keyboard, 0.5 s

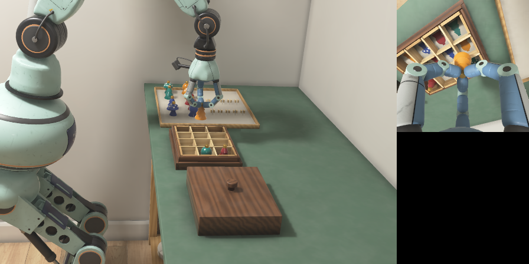R 46 544 1512, 0 100 1, 79 -1 61, 7, tips 0 -12 131, 10 5 132, -10 5 132. Base. Camera 660, 3 38 92, 100 -7 0

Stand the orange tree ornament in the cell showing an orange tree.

> a22 f3 s112 x7
